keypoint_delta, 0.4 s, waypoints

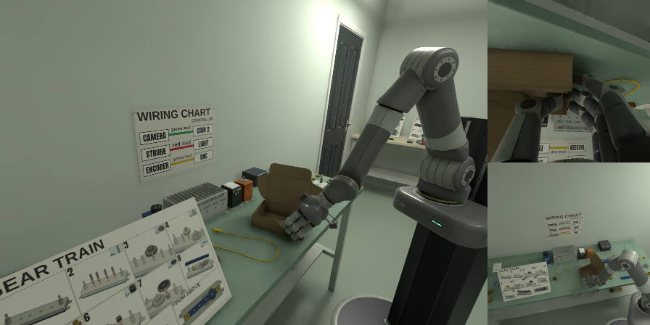R 199 516 774, -55 79 27, -43 1 -90, 0, tips 0 -11 175, 30 10 178, 0 10 178, -30 10 178. Base. Camera 563, 1 31 95, 100 -3 0

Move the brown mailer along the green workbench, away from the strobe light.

R499467501500500502497500493t500518491i500489496m500489496r500491496
